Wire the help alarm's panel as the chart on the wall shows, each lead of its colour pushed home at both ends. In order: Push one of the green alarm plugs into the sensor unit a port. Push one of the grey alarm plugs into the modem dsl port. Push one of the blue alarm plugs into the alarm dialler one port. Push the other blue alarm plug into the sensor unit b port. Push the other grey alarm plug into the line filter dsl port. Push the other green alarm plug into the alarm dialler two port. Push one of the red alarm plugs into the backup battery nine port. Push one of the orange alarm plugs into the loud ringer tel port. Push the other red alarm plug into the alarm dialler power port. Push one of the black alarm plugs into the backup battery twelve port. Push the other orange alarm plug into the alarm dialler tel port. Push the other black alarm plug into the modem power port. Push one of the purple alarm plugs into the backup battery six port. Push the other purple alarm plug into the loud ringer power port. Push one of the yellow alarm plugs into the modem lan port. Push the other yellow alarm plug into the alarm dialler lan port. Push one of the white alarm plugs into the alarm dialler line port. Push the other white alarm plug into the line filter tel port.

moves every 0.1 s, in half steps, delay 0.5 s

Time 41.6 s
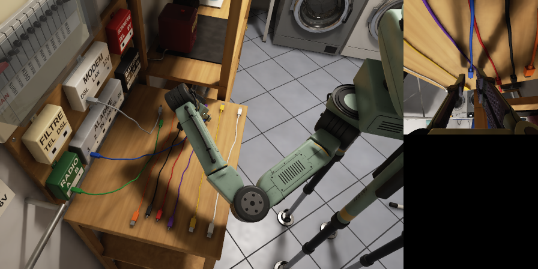C552 R514710432535582545421500561023e543685334

hold
hold
hold
hold
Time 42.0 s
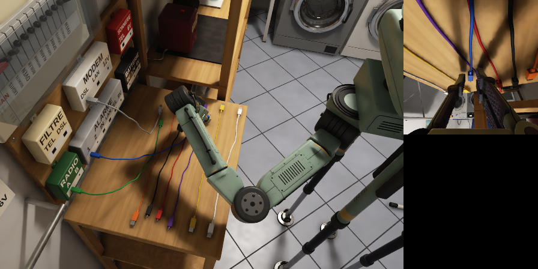C552 R514711432535582545421500561021e544686334

hold
R500498500
R498490499
R497478495
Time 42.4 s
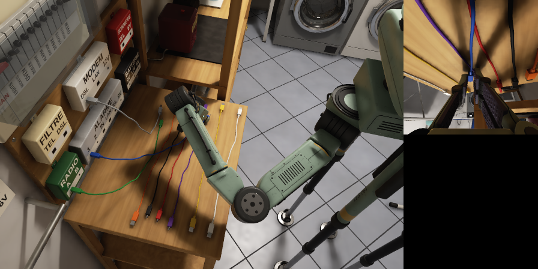C552 R514712432535582546421500561011e544687333

R494460485500496500500
R489444473500488500500e508472481
R479442447500468500500e531472456
R468446422500450500500e555476434
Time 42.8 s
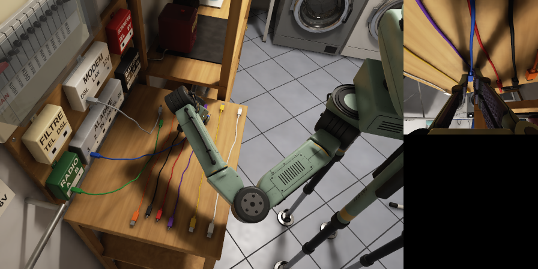C552 R514711432535582545421500561011e544686334

R453456409501440498500e565482431
R439462411501440498500e559484445
R426466410500438500500e549478457
R419468412500438500500e542478465
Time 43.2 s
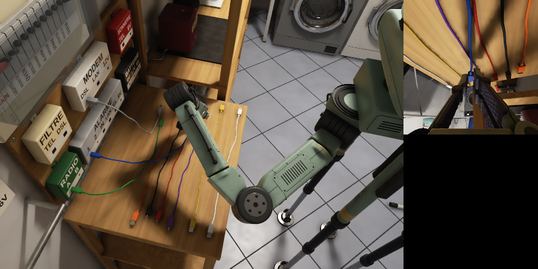C552 R512702428532582547417500556011e544683332

R418472414500438500500e533474473
R415472411499436502500e530470476
R416474410499436502500e528468479
R418474411499438502500
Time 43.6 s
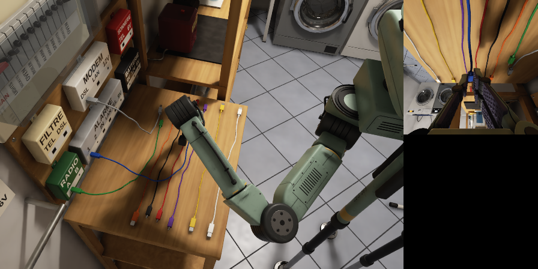C552 R501693409509582557401500516011e556678319

R421476411500438500500
R423476411500436500500e512470492
R423480411499436502500e508464494
R423480408499436502500e500460500
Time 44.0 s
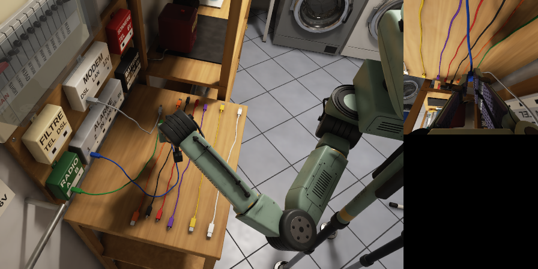C552 R484687390483582555405500470011e564673312

R425484409499438502500e493462505
R428488414499440502500e487462510
R437492429499450502500
R445498447497460500500
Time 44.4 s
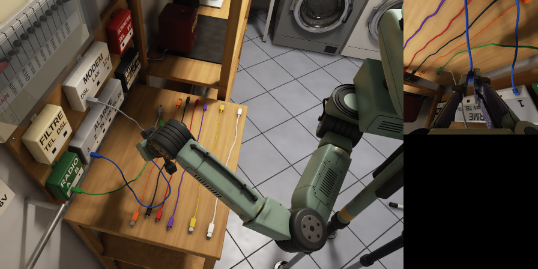C552 R467681371461582542428501431011e567667310

R459500471497476500500
R472502490499488502500
R484502500
hold
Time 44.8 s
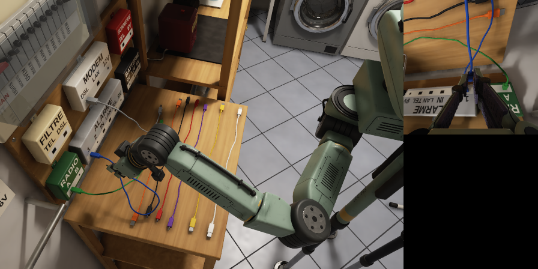C552 R453678354448582524459501409011e566659311

hold
hold
hold
hold
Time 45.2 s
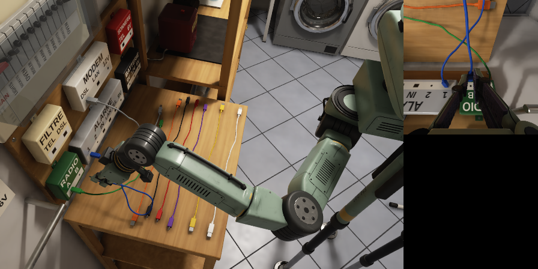C552 R444678347444582513479500402011e561656314

R492502501500498500500
R483502504
R479502506500498500500
R481500505499496502500
R483500502
R485500503
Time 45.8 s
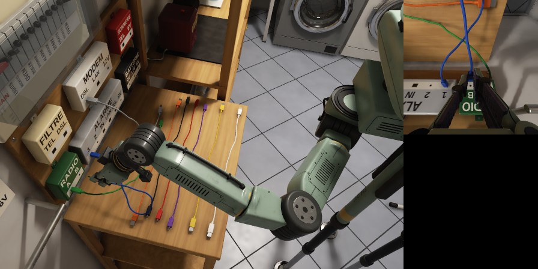C552 R444678347444582512479500402011e561656314

R485500503
R486498504
R486500504
R485506503e492494506
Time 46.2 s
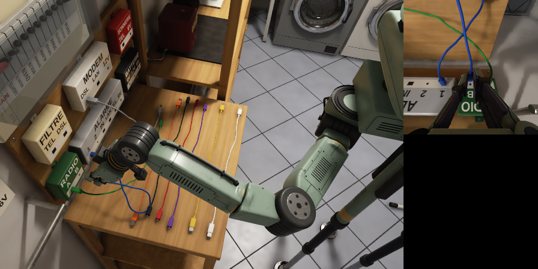C552 R440679348443582511481500402011e557656317

R487506503
R487506503
R485506503
R482506503
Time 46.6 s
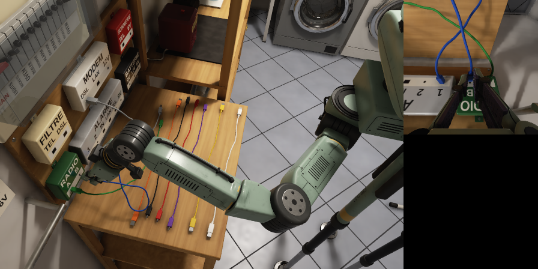C552 R437678348443582511481500402011e555655319

R481506505
R481506505
hold
R485506503
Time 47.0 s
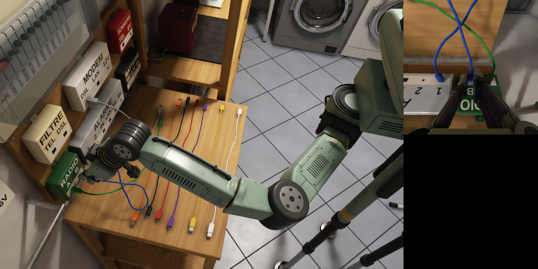C552 R436678348443582511481500402011e554654320

hold
hold
hold
hold
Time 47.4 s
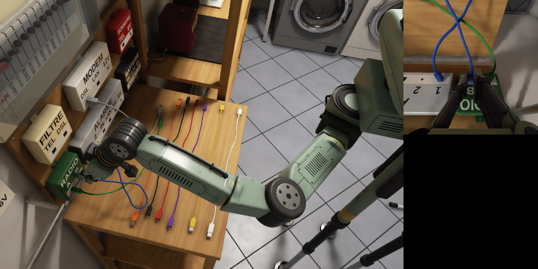C552 R434679349444582511481500402011e552654321

hold
R490502502
R497500500502500504512
R499500502
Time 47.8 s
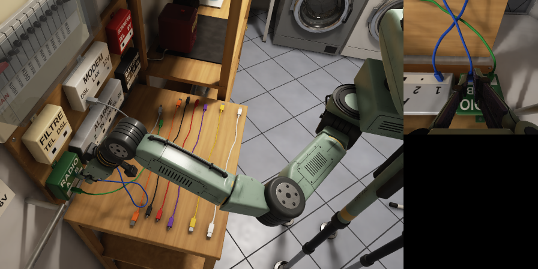C552 R434678349445583511481500402011e552654321

R500500500500500503500
hold
R501498498
R507492498
R518484497
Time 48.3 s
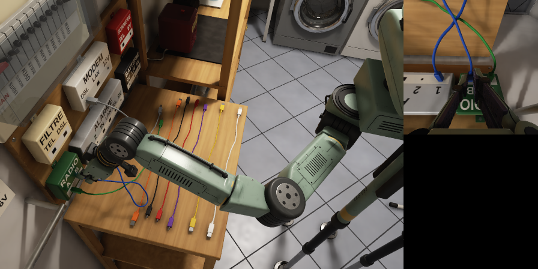C552 R434678349444582511481500402012e552654321

R539474491
R561472489e551488464
R591478490500504500500e572492451
R612488502500512500500e584508445
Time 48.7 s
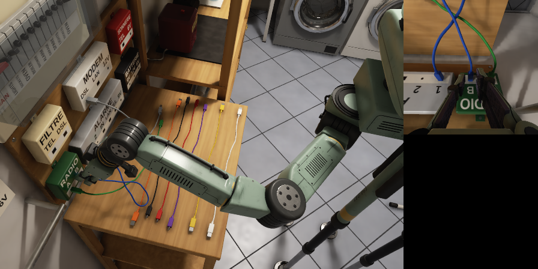C552 R434678349443582511481500402023e553655321

R616496529501524498500e581516453
R609502559501534498500
R592508589500544497500
R568514609500550497500e498526499
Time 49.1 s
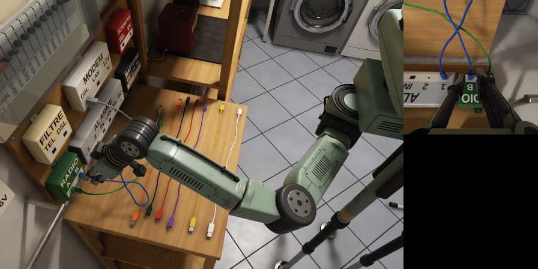C552 R442674347443581511481500402023e559653316

R551524623500556497500e478528508
R539528626500556497500e460530517
R533530629501556498500e448528522
R529534628501554498500e445528529
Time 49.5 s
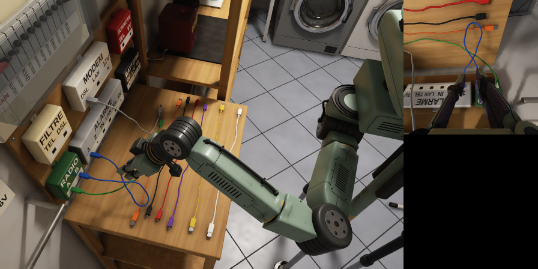C552 R465672353444581519467499406023e576656306

R525540627501554498500e437526536
R519544625501552498500
R507546623500550500500
R497550620500548500500e421524567
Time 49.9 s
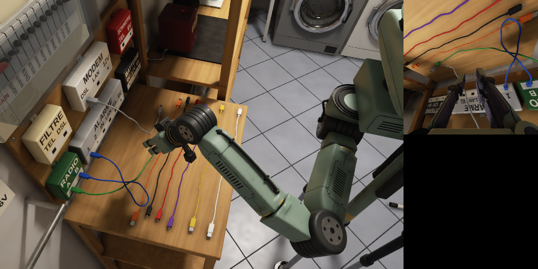C552 R477676377456582537434499424023e573662307

R482558612500544500500e422522576
R468560598500536500500e432526576
R460556576500526500500e444526571
R457546558502520501500e456514560
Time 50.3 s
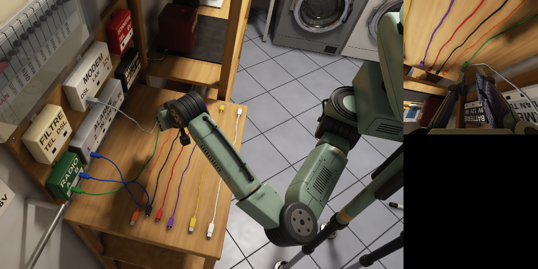C552 R483684404474582551411500455023e560667314

R466530534502510501500e472508540
R478518518499504502500e484508526
R488508505e494502511
R494504501502500501500
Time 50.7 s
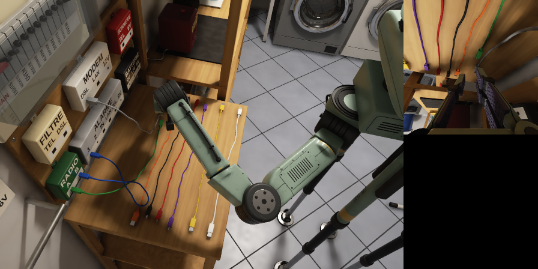C552 R480694425490582556401500483023e543673330

hold
hold
hold
R499508502500506500500
